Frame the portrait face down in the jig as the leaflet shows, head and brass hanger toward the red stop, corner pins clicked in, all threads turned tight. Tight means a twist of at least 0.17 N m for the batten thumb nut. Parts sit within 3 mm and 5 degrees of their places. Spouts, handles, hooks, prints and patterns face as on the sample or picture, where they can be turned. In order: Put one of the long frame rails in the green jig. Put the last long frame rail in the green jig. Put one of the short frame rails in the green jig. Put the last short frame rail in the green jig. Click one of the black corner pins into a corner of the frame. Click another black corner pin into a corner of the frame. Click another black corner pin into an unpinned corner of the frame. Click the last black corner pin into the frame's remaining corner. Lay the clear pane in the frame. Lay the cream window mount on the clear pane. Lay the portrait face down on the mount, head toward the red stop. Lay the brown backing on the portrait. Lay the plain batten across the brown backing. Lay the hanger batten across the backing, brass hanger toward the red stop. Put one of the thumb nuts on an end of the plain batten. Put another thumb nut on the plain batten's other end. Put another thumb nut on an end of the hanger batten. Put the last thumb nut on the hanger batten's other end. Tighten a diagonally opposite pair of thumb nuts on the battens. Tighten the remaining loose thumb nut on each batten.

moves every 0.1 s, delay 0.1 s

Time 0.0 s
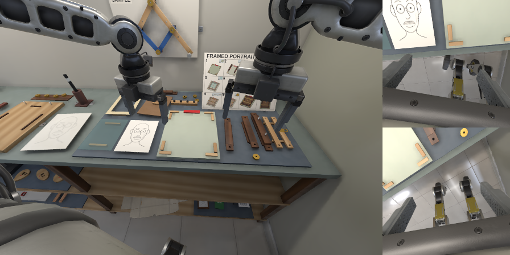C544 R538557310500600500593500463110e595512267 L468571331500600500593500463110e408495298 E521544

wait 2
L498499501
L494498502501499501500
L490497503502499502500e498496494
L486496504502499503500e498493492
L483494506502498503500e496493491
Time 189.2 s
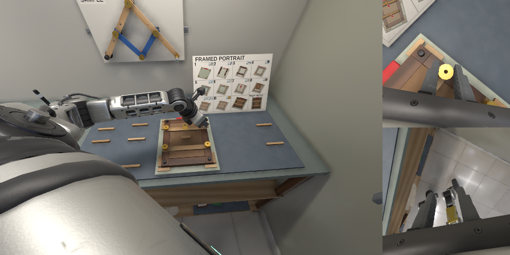C548 R600577262500600500566500425036e622525193 L518614356550581531552500415023e422564317 E536548

L501505500
L501505500
L501505500
L500505499
L500505500
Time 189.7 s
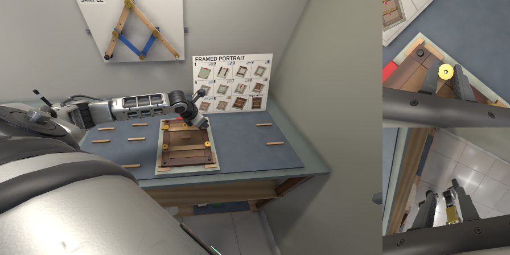C548 R600577262500600500566500425036e622525193 L518616356550581531552500415023e423565317 E536548

L500506500
L500504500
hold
hold
L500500500500500500512
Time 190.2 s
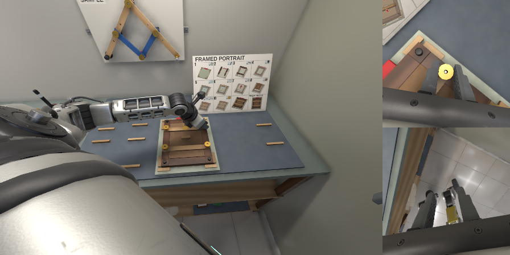C548 R600577262500600500566500425036e622525193 L518618356550581531552500415023e423566316 E536548

hold
hold
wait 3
L499496500
L498491499
L496484498
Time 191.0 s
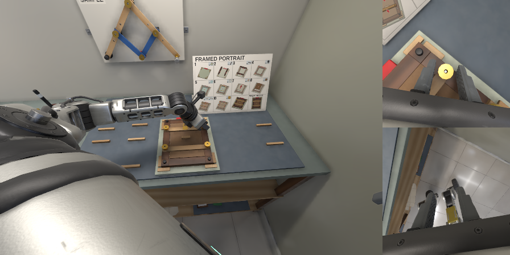C548 R600577262500600500566500425036e622525193 L518617356550581531552500415035e423566316 E536548

L496482497
L500489500
L505498502
L505502502
hold
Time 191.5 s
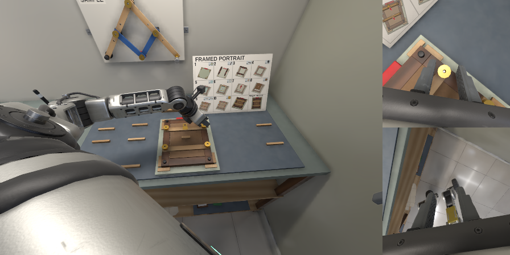C548 R600577262500600500566500425036e622525193 L518612356550581531552500415035e422564317 E536548

hold
hold
B500500504
B500500514
B500500528
L498500501 B500500543
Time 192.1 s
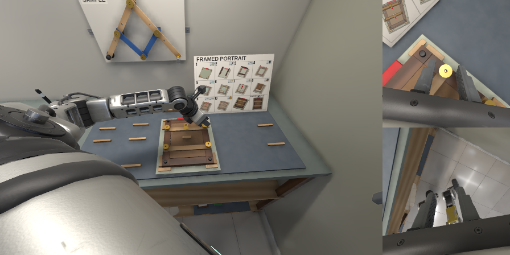C548 R600577262500600500566500425036e622525193 L518612356550581531552500415035e422564317 E536548

B500500555
R499500501 B500500564
B500500571
R500500501 L499500500 B500500574
B500500574
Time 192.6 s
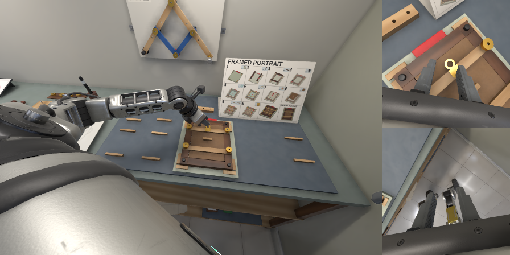C548 R600577262500600500566500425036e622525194 L518612356550581531552500415035e422564317 E536548

B500500570
B500500563
B500500553
R500500499 L501500500 B500500541
B500500527
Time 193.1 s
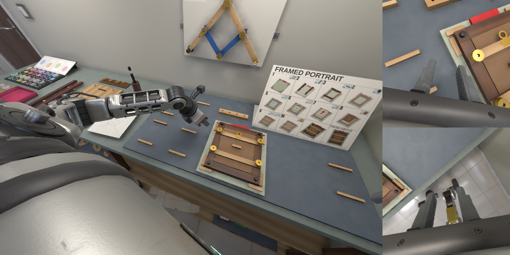C548 R600577262500600500566500425036e622525194 L518612356550581531552500415035e422564317 E536548

R501500499 L502500500 B500500512
R501500499 L502500499
hold
hold
hold
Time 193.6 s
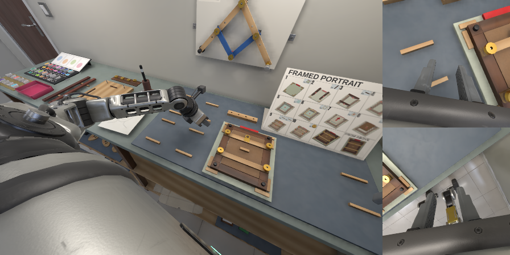C548 R600577262500600500566500425036e622525193 L518612356550581531552500415035e422564317 E536548

hold
E484500
E455500
E423500
E403500
E404500
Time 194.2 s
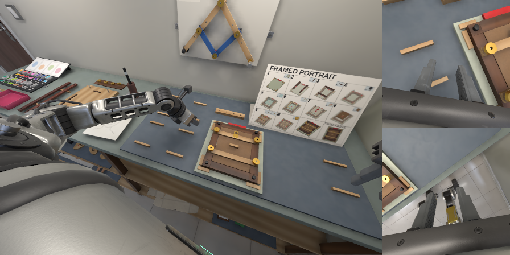C548 R594577276500600500576500435036e626525211 L500612357545581538564500423035e410564305 E527548

E426500
hold
hold
hold
hold
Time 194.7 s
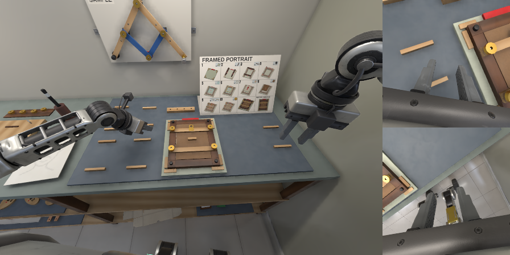C548 R571577305500600500594500466036e624525256 L454612348529581551587500451035e388564268 E507548

hold
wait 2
R500500500500500500503 L499496501500493500503
R499501500 L498492501500485500500
R495504502500497500500 L498488501500474500500
R489509505500494500500 L499488503500464500500
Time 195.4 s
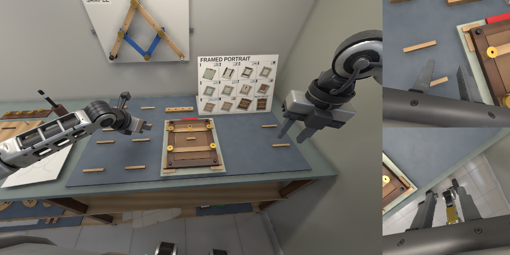C548 R570577306500600500594500467039e623525257 L453610348523581554592500461038e389565267 E506548

R480516510500489500500 L502494505500455500500
R471522514500484500500 L508501507500449500500
R465527517500481500500 L515506506500446500500
R463528517500480500500 L520506504500448500500e574520533
R471522513500485500500 L519505502500461501500e558509525
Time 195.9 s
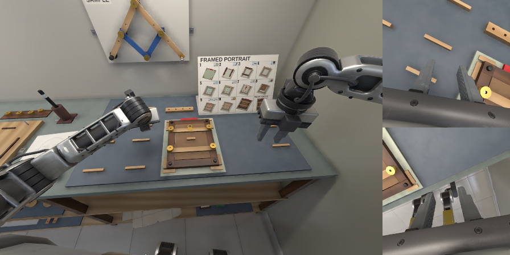C548 R558586311500600500599500489039e616528269 L455608351477581554591500540038e412580279 E506548

R481514508501490500500 L515503501500475501500
R487510506501493501500 L512502500500483500500
R488509506500493501500 L512502500500485500500
R488510506500493500500 L512503501500485500500
R487510505500493500500 L515502501500485499500e512479522
